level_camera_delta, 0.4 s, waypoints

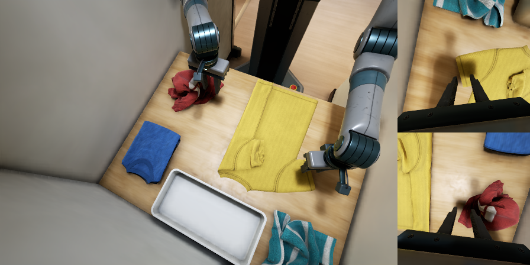R -39 715 430, 1 100 0, -89 1 45, 41. L 297 771 118, -2 100 -1, -100 -2 1, 38. Camera 812, -12 94 33, 99 12 0

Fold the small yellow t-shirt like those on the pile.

R500500500 L504498488501498498500
